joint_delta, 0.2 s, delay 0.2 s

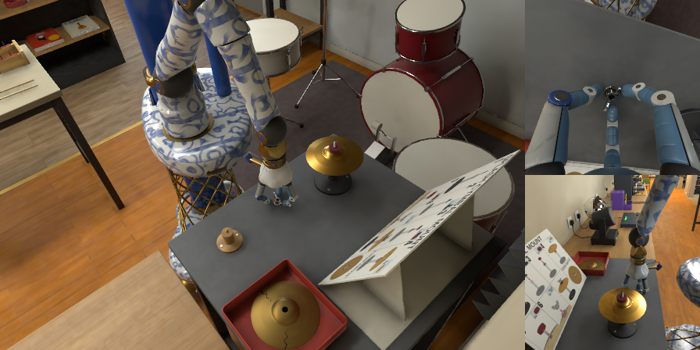R joints -29 31 0 127 0 22 -65, 373 175 18, -1 0 -100, -6 100 0, 32, tips 0 -24 146, 21 12 145, -21 12 145. Torso joints 504. Base. Camera 1015 -16 824, -67 16 -72, 33 94 -9

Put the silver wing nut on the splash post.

R500505500500500493500504t500501501i500500501m500500501
